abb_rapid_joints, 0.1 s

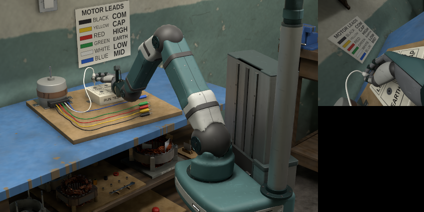R joints 80 37 104 -45 96, 211 -705 100, 72 -69 -3, -69 -71 -15, 6, tips 16 35 124, 25 55 125, 7 59 124. Torso joints 478. Base. Camera 706 1190 760, -35 -86 -37, -93 38 0
MoveAbsJ [80.4,36.9,104.0,-44.6,95.7], vmax, fine, tool0;
g_MoveTo 6.4;
Set_thumb [15.9,35.5,124.2];
Set_index [25.4,55.1,125.1];
Set_middle [7.1,58.7,124.4];
Set_torso [478.0];
Set_base [0.0,0.0,0.0];

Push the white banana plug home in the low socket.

MoveAbsJ [80.5,36.8,103.9,-43.9,96.0], vmax, fine, tool0;
g_MoveTo 0.0;
Set_thumb [19.6,60.4,114.2];
Set_index [21.2,41.6,119.3];
Set_middle [6.0,48.8,119.5];
Set_base [0.1,0.0,0.0];
